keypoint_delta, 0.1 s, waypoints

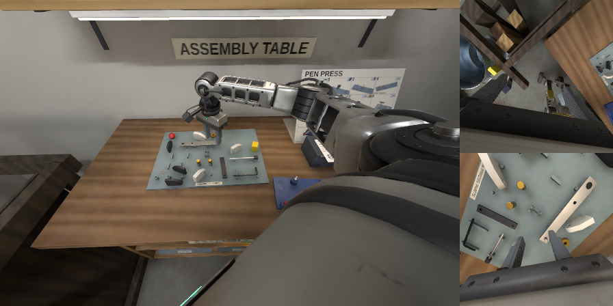R -66 411 452, 0 100 0, -78 0 63, 48. L -529 94 10, 0 100 0, 79 0 62, 110. Base. Head -38 48. Camera 1345, 0 74 67, 100 0 0

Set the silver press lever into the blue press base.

R435500516473500479528500520 L500500500 E502500
